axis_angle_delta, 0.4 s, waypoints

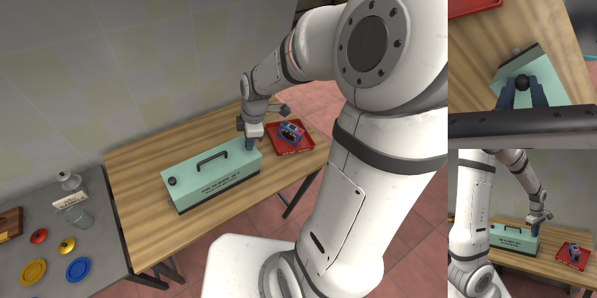R 434 139 880, 0 -1 -100, -98 -21 0, 22. Base. Head 8 53. Camera -3 160 1410, 60 9 -79, 14 -99 0

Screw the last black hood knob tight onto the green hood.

position: 0.0 0.0 -0.1; rotation: 0.00 -0.01 -1.00 43.5; gripper: 0.0
base: 0.0 0.0 0.0
head: -0.1 -0.1
